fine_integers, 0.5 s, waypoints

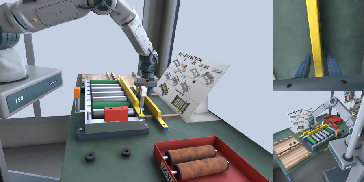R 579 290 23, 0 1 -100, -93 -38 0, 35. Base. Camera 601 -544 367, -7 94 -34, 99 11 9
57939,28984,2262,-25978,17498,87,3451,0,0,0

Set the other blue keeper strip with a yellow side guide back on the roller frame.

58024,28990,3325,-25969,17497,80,0,3,1,-3
